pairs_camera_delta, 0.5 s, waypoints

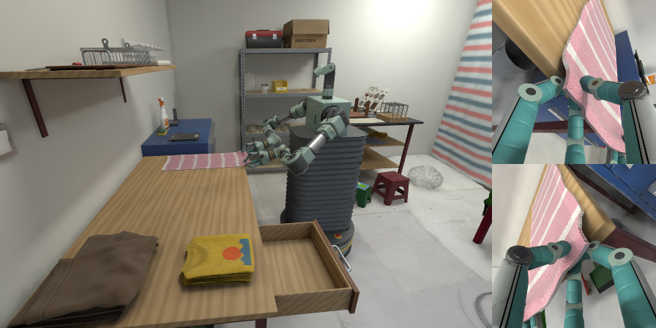R -18 -74 1676, -93 37 -5, 32 85 43, 1, tips 0 -13 144, 6 4 142, -5 4 142. L 1 -4 1513, -95 29 13, -32 -87 -37, 1, tips 0 16 144, 5 -1 142, -4 0 140. Base. Camera 1379, -1 -92 -39

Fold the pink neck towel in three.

R: position x=-1 y=-8 z=-4 rotation rx=+0.2 ry=-0.3 rz=-0.6 grip=+6 thumb thumb_x=+0 thumb_y=+18 thumb_z=-9 index index_x=-18 index_y=-11 index_z=-13 middle middle_x=+19 middle_y=-12 middle_z=-14 | L: position x=-1 y=-8 z=-3 rotation rx=+0.2 ry=+0.2 rz=-0.5 grip=+10 thumb thumb_x=+0 thumb_y=-19 thumb_z=-11 index index_x=-21 index_y=+10 index_z=-17 middle middle_x=+19 middle_y=+8 middle_z=-14 | base forward=+0 left=+0 turn_left=+0.0
